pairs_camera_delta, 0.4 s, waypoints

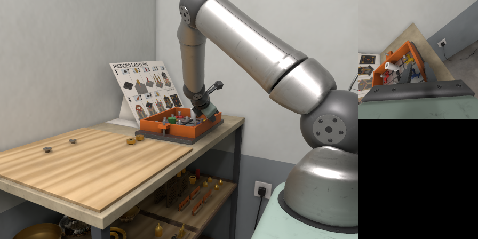R 125 -14 1177, 33 41 85, 59 61 -53, 32. Base. Camera 328, 1 -97 -24

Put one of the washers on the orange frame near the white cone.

position x=-55 y=-40 z=-34 rotation rx=-2.7 ry=-5.6 rz=-3.0 grip=+10 | base forward=+0 left=+0 turn_left=+0.0
